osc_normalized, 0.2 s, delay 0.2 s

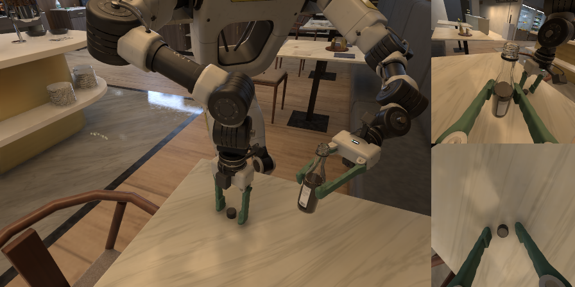R 567 -283 19, 0 0 -100, 87 50 0, 58. L 670 -133 152, 15 -93 -34, -99 -16 0, 40. Camera 999 -478 538, -79 28 -54, 35 94 -2

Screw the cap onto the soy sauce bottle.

[0.000, 0.000, 0.000, 0.000, 0.000, 0.000, 0.69, 0.000, 0.000, 0.000, 0.000, 0.000, 0.000, 0.50]
